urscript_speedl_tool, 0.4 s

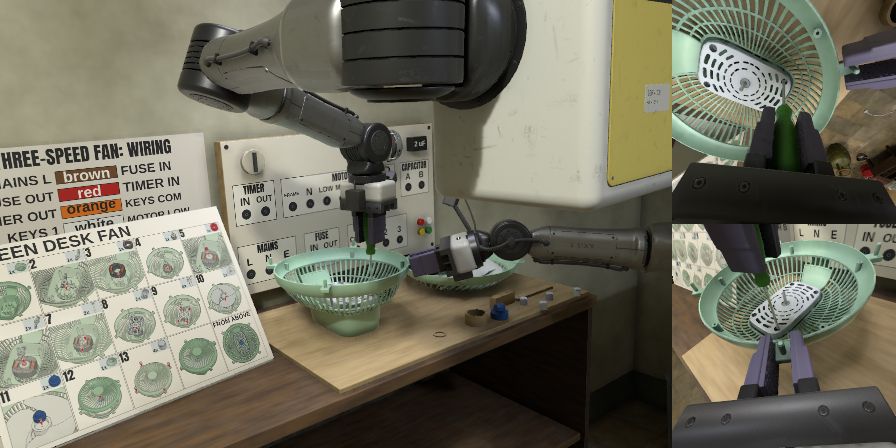R 137 298 1027, -95 26 19, 19 0 98, 16. L 49 238 1029, 0 100 0, 76 0 -65, 21. Base. Camera 431, -1 20 98, 100 6 0

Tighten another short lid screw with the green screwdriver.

speedl(in_tool([0.000, 0.000, 0.000, 0.00, 0.00, 0.00]), a=5) # right
rq_move(231) # right
speedl(in_tool([-0.003, 0.002, 0.000, 0.00, 0.02, 2.15]), a=5) # left
rq_move(220) # left
set_base([0.000, 0.000, 0.000])
